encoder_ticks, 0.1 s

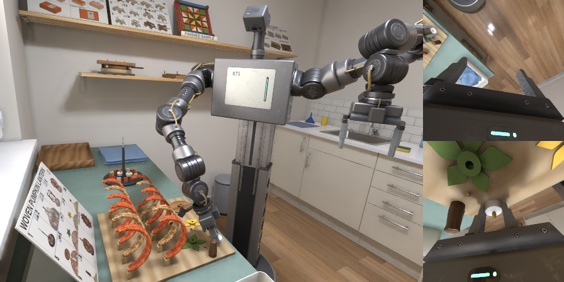R joints 63 0 -112 56 -46 11 29, 467 29 32, -20 37 -91, -87 -48 0, 34. L joints 138 58 -134 118 -78 21 143, 429 431 441, 0 0 -100, 0 100 0, 110. Torso joints 877. Base. Camera 1192 291 598, -89 -38 -25, -41 91 7
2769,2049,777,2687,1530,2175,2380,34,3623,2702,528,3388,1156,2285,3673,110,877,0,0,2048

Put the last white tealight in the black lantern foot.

2775,2054,782,2702,1525,2170,2386,24,3622,2702,528,3388,1156,2284,3673,110,878,0,0,2048
